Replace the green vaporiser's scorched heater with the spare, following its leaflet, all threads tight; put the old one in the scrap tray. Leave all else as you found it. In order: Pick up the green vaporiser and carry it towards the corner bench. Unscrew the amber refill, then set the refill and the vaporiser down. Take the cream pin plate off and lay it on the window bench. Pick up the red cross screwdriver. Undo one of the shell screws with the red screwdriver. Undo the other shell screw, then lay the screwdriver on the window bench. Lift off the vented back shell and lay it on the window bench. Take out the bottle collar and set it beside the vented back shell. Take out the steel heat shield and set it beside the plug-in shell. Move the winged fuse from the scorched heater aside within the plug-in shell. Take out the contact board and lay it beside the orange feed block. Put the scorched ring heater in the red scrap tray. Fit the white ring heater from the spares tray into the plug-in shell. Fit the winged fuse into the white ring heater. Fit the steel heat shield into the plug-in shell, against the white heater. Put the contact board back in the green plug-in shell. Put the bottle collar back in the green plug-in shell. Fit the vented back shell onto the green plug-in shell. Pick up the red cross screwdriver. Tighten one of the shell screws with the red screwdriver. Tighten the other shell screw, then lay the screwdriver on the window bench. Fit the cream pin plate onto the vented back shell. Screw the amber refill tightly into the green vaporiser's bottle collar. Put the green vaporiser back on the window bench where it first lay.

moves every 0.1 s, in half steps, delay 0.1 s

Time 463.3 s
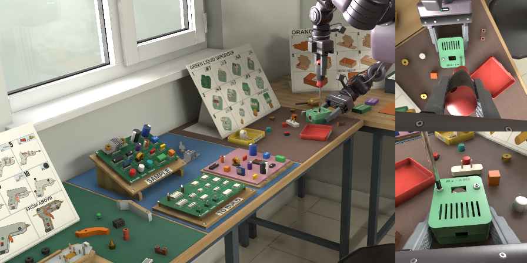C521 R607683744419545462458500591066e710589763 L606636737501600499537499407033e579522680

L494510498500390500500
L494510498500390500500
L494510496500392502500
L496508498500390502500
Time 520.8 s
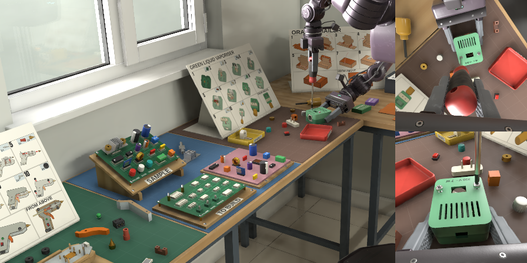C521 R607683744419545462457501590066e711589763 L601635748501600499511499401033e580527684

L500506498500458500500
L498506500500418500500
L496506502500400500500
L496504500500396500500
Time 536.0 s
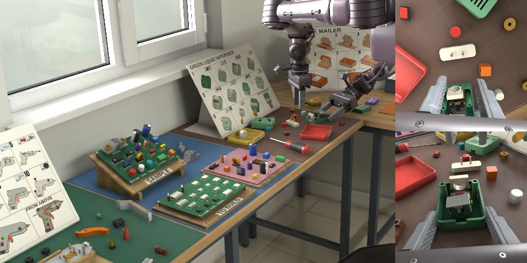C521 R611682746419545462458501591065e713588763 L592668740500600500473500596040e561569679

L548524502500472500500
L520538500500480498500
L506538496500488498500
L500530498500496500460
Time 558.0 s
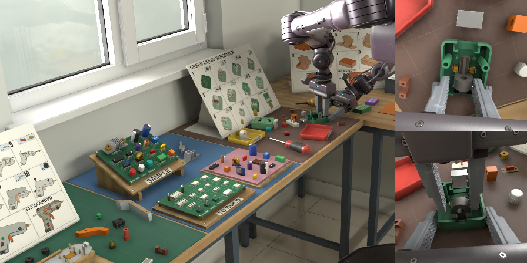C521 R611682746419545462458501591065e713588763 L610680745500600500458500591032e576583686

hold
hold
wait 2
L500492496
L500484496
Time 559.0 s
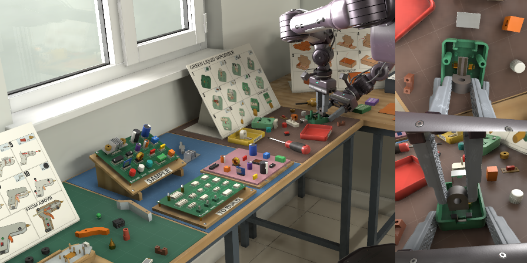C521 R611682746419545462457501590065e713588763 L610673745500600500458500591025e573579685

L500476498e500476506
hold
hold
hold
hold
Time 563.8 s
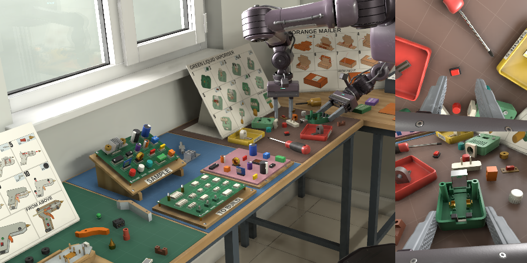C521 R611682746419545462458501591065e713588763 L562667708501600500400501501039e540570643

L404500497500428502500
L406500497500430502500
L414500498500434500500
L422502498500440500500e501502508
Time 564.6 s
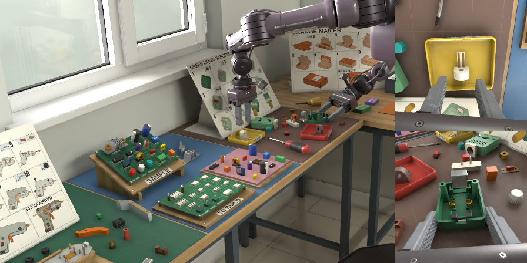C521 R611682746419545462458501591065e713588763 L530671708501600500437500422039e540573640

L500518498500486502500
hold
hold
hold
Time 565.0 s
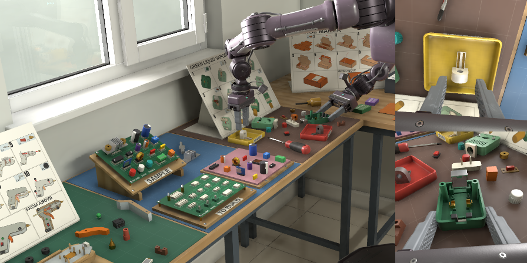C521 R611682746419545462458501591065e713588763 L530674708500600500442500419039e541575641

hold
L502514500
L504528500
L504528498
L502520498502500500500
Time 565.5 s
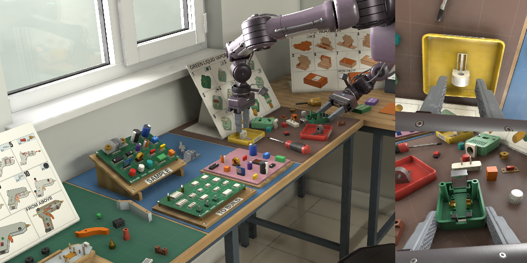C521 R611682746419545462458501591065e713588763 L530678708500600500442500419039e542577642

L502512498
hold
hold
L502498498500500500461
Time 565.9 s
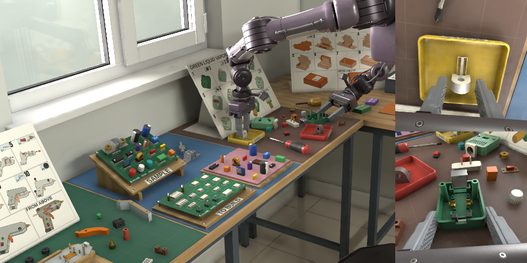C521 R611682746419545462458501591065e713588763 L530680708500600500442500419039e542578642

hold
hold
hold
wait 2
L500494498
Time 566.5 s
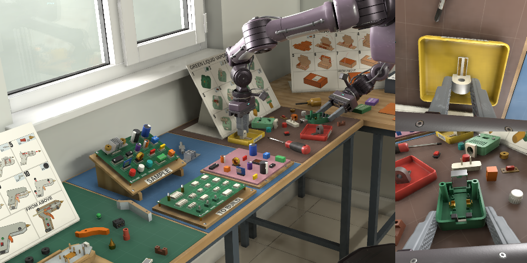C521 R611682746419545462458501591065e713588763 L530680708500600500442500419025e542578642

L500476498
L502456500
L502452498
L502458498
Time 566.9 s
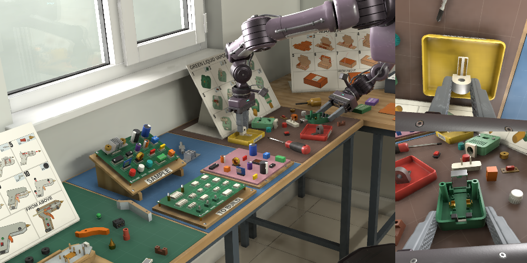C521 R611682746419545462458501591065e713588763 L530674708500600501442500419025e541575640

L500474498
hold
hold
hold
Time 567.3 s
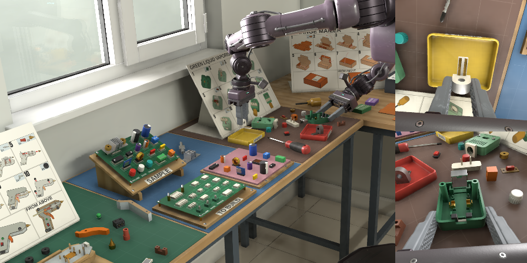C521 R611682746419545462458501591065e713588763 L530670708500600500442500419025e540574639

hold
hold
L508480501500514500500
L519462507500528500500
L547466520500542500500e502482524
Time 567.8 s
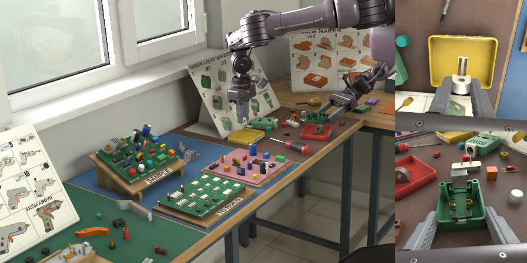C521 R611682746419545462458501591065e713588763 L532666709500600500433500425025e540572639

L574480534500554500500e507486539
L589492539500560500500e512496551
L595496543500564500500e516498555
L595498541500564500500
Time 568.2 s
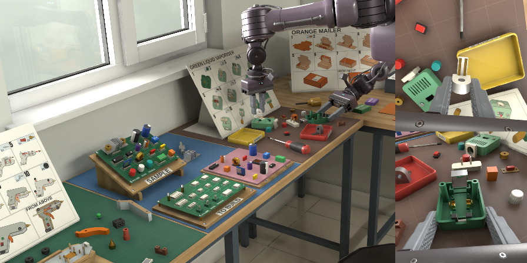C521 R611682746419545462458501591065e713588763 L548663716500600500410500456025e541570645

L595496541500564500500
L595496543500566500500
L595498543500566500500
L595498541500564498500e541492571
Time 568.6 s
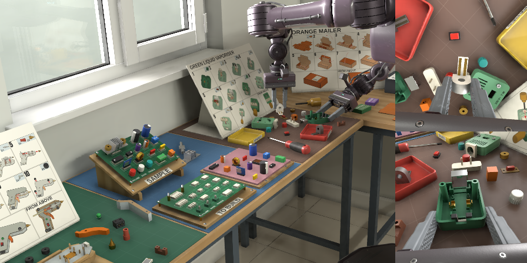C521 R611682746419545462457501591065e713588763 L571663727500600500401500512025e548570662

L595496541500564498500
L595496543502564500500
L593496543502562500500
L587498539500560500500
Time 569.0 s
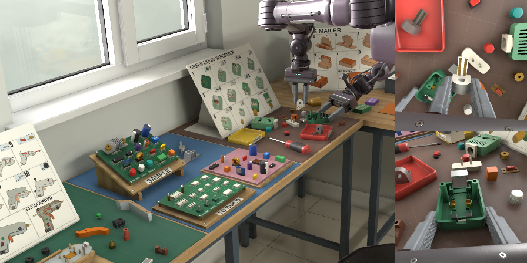C521 R611682746419545462457501590065e713588763 L590663736501600500416501553025e556568673

L582500534500556500500e564476557
L570504529502548500500e560476551
L552512524502542500500e551496538
L529524512500534498500e533508519
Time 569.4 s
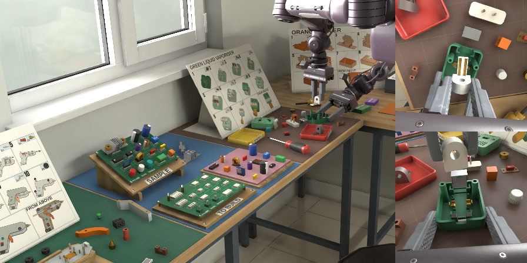C521 R611682746419544462458501591065e713588763 L608664745500600500447500585025e572565688

L510530503500524498500
L500520498502512500500
L500506496502504500500
hold
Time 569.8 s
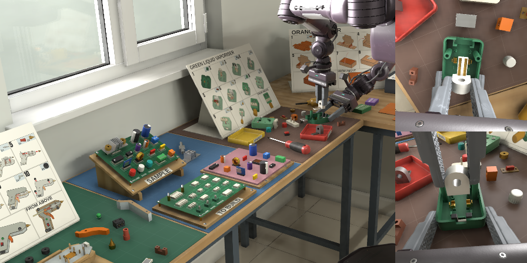C521 R611682746419545462458501591065e713588763 L610669745500600500458500591025e574566689

hold
L500508498
L500520498
L500530498
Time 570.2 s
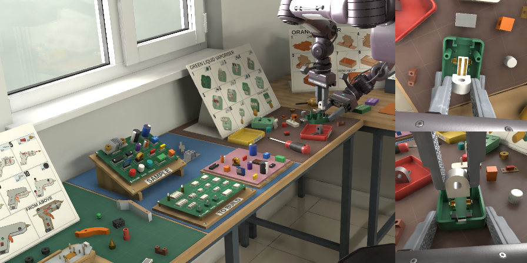C521 R611682746419545462458501591065e713588763 L610671745501600500458500591025e575568689

L500534498
L500532496
L498524496
L500512498
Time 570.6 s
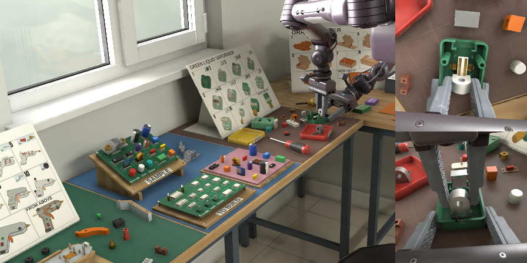C521 R611682746419545462458501591065e713588763 L610678745501600500457500591025e576572689

hold
hold
hold
L498500496490500495500
L498502496483500493500
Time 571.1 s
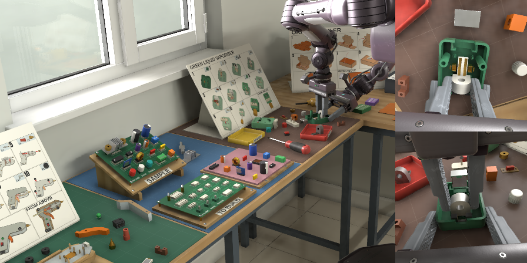C521 R611682746419545462458501591065e713588763 L610679745501600499457501590025e578573690

L498502496488500495500
L500502498
L500500500
L500500502
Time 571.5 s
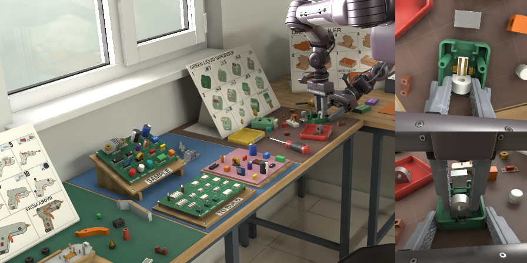C521 R611682746419544462458501591065e713588763 L610679745504600492458509590025e581574691

L500502500510500505500
L502502496517500507500
L500500496
L500500496504500500500
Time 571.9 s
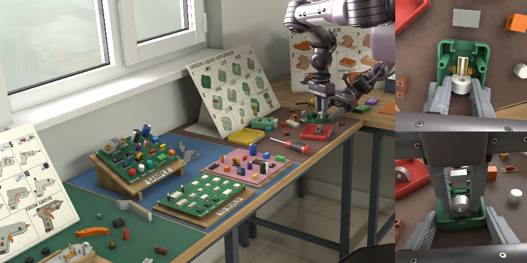C521 R611682746419545462458501591065e713588763 L610680745501600499457501591025e578574690

hold
L500498498
L500498498
L500500496
L500504496
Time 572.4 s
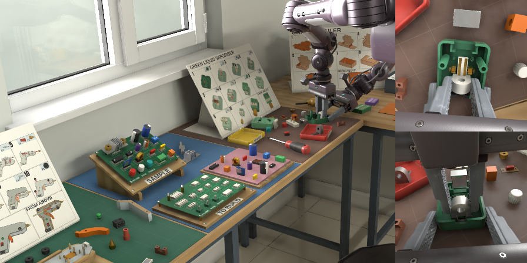C521 R611682746419545462458501591065e713588763 L610680745500600500458500591025e577574690

L500504496
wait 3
L500500496500500500510
L500500498500500500507
hold
hold
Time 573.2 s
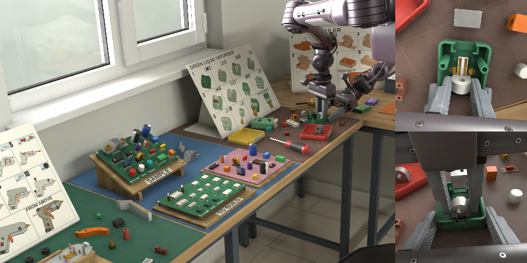C521 R611682746419545462458501591065e713588763 L610681745500600500458501591025e578574690

hold
hold
L498494496
L498468496
